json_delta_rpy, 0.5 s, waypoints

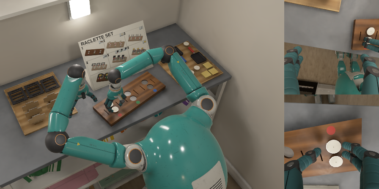R 443 59 62, 0 1 -100, 4 100 1, 46, tips 0 -32 145, 12 31 147, -12 31 147. L 438 256 215, 0 0 -100, 0 -100 0, 126, tips 0 75 145, 12 -74 147, -12 -74 147. Base. Camera -447 658 1431, 48 -43 -76, -62 -78 4

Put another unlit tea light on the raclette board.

{"right": {"position": {"x": -12.3, "y": -196.8, "z": 13.3}, "rotation": {"roll": -0.2, "pitch": -0.6, "yaw": 10.0}, "thumb": {"thumb_x": 0.0, "thumb_y": 0.5, "thumb_z": 0.1}, "index": {"index_x": 0.0, "index_y": 0.1, "index_z": -0.1}, "middle": {"middle_x": 0.0, "middle_y": 0.1, "middle_z": -0.1}}, "left": {"position": {"x": -0.1, "y": -0.2, "z": 0.1}}, "base": {"forward": -0.1, "left": 0.0, "turn_left": 0.0}}
